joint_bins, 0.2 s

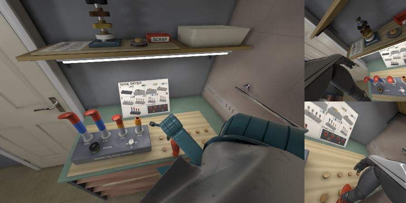R joints -14 14 2 142 -24 -115 65, 265 -366 162, 0 1 -100, 27 -96 -1, 75, tips 15 2 124, 21 91 125, 4 92 126. L joints 147 -19 -80 26 -86 107 -132, 402 -78 731, 0 0 -100, -100 0 0, 96, tips 15 12 123, 21 -106 124, 4 -106 125. Torso joints 461. Base. Camera 90 -57 678, 57 -51 -64, -67 -74 0

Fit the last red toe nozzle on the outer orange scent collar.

125 93 134 121 88 128 137 199 128 128 128 128 128 128 128 128 128 128 129 128 130 128 128 129 255 128 128 128 128 128 128 128 128 128 128 128 128 128
